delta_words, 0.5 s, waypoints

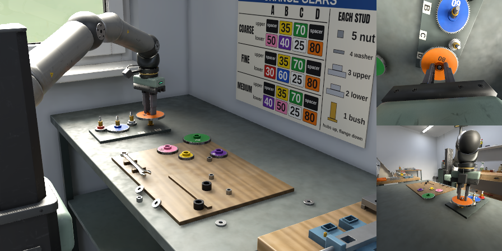R -137 441 1493, 0 100 0, -74 0 68, 22. Base. Camera 506, 0 32 95, 100 1 0

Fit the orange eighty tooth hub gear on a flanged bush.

R down 12 close 22
